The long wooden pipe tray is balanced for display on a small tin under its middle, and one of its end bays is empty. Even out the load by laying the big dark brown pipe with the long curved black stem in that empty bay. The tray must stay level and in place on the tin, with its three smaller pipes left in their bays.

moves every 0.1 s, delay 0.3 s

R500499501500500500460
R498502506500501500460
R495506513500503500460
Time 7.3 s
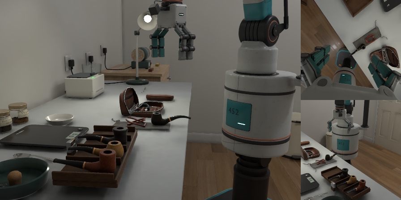C513 R515515474500600500442500581120e593393540

R490515522500511500460
R485525530500521500476
R483534533500529500500
R484542532500534500500
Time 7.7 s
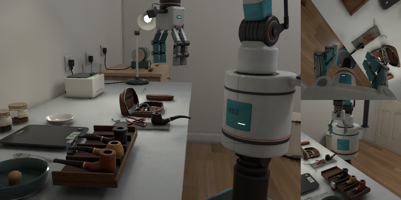C513 R512520481500600500453500588080e591393539

R488546526500532500500
R492547519500526500500
R495539512501517500500
R498527505501507500500
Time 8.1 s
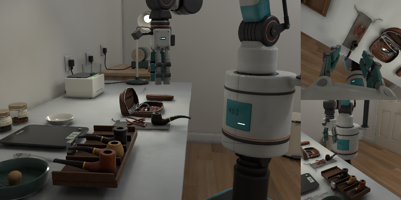C513 R506540493500600499499501600069e578398536

R501515502
R501504501
hold
hold
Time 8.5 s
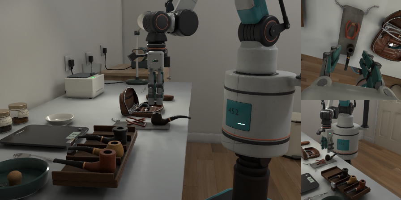C513 R505551495500600500510500600069e568404531

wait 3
R501498501
hold
hold
R500500500
R500508500
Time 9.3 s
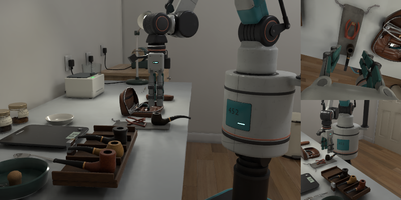C513 R505551496500600500509500600069e568404531

R500518500
R500524500
R500524500
R501519500
R501514500
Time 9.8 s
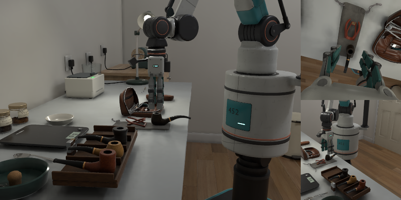C513 R505557495500600500509500600069e562408528

hold
R500501501
R501499501
hold
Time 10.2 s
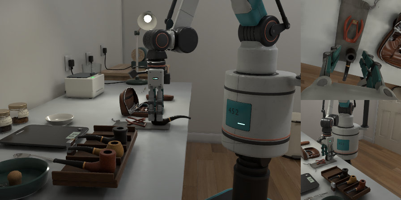C513 R505565495500600500509500600069e557412525

R501498500500500500460
R500498501500500500460
R500499501500500500460
hold
R501499500500500501460
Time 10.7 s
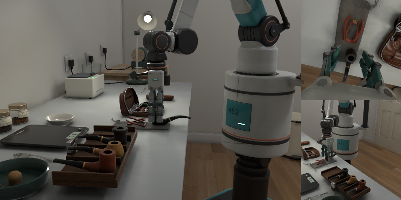C513 R505565495500600500509500600069e557412525

R501499501500500501463
R501497501
R500490500
R500481499500499500500
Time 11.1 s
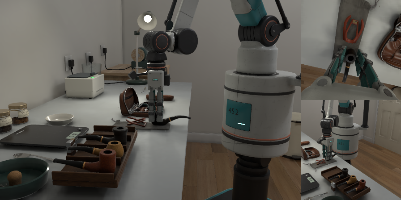C513 R505565495500600500509500600037e557412525

R498470494500493500500
R495464489500485500500
R493469483500473500500
R491478480499461500500
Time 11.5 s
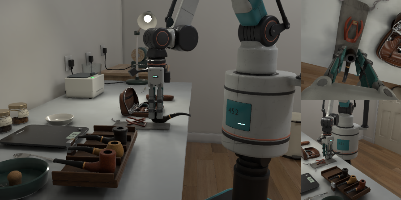C513 R504557494500600500505500600036e563408528

R490486479499456500500
R491490479499456500500
R491492479500456500500
R491493479500456500500
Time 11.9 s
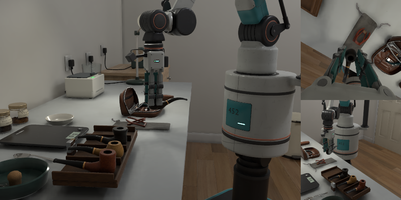C513 R500547485500600500453500588036e568405528

R491494479499455500500
R491495479499455500500
R491496479499456501500
R491496478499456501500
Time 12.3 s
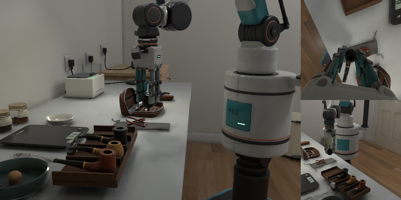C513 R496545477501600501411500546036e566407524

R491497479500455500500
R491497479500455500500
R491498479499456500500
R491498478499456500500
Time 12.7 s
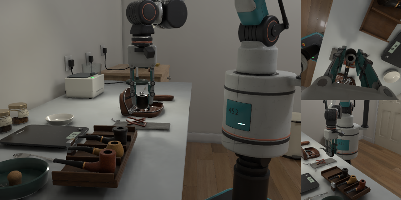C513 R491544465500600500405500470036e564410520

R490499478500456500500
R489499477500456501500
R488500472499460501500
R487502468499468500500
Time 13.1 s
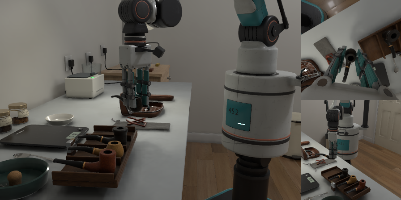C513 R487543455501600501445501416036e561414515

R488505473499482500500
R492506482499494500500
R497503492
hold
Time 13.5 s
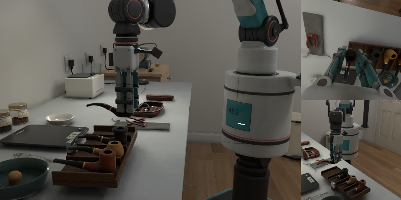C513 R481545443500600501488501401036e557421508

R500499502
hold
hold
hold
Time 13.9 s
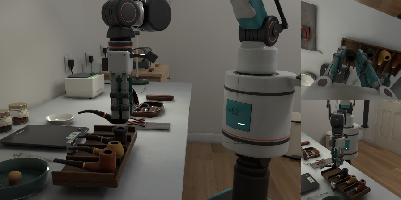C513 R480546440500600500490500400036e556423507

R500498502
hold
R500498502
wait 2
R501506502
R502514502
R501517501
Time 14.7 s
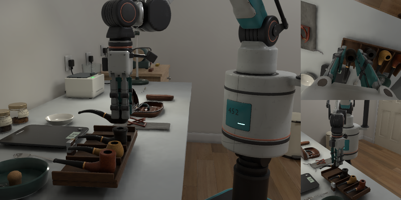C513 R479547440500600500490500400036e556423507

R500515501
R500511501
R501507502
hold
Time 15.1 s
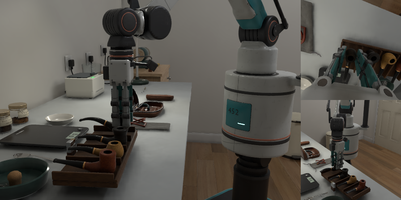C513 R480554440500600500490500400036e554427505

R500499501
hold
hold
R500499501500500500519
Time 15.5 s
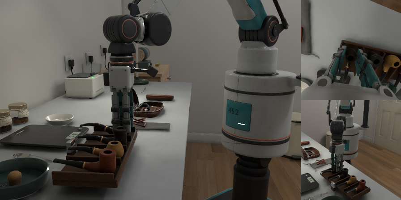C513 R480556441500600500490500400036e553428504

hold
R500498501
hold
R500497501
R501490501
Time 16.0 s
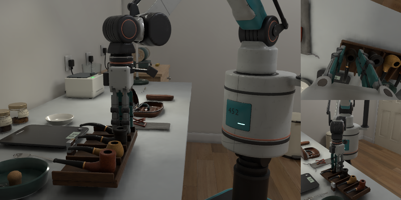C513 R480556440500600500490500400056e553428504

R501480501
R501467502
R502456503
R506450507
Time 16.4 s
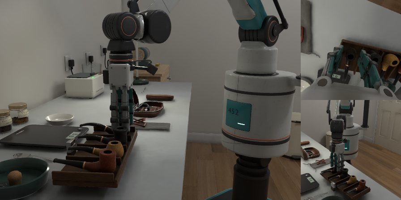C513 R480552440500600500490500400056e554426505

R509450509
R510461510
R509474509
R505487505
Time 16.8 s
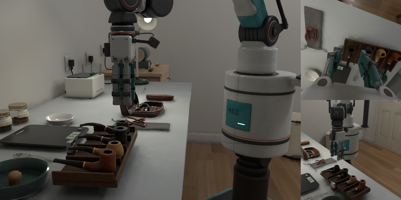C513 R482532442500600500490500400056e562415512

R501495502
hold
hold
hold
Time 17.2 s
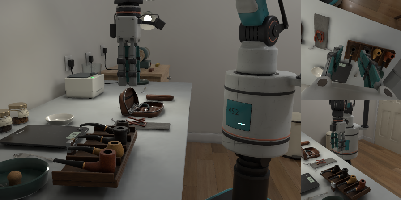C513 R484525444500600500490500400056e566411515

hold
hold
hold
hold
